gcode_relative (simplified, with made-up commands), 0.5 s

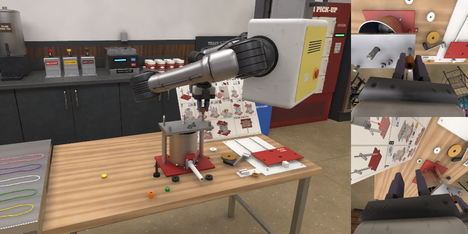R 500 -151 291, 1 0 -100, -100 -5 -1, 30. L 340 9 264, 0 1 -100, -64 -76 0, 21. Base. Camera -325 1006 631, 61 -73 -33, -77 -64 1

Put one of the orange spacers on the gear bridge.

T2 G91 G1 X-0.5 Y-0.1 Z-39.2 A0.0 B0.0 C0.0 S9.6
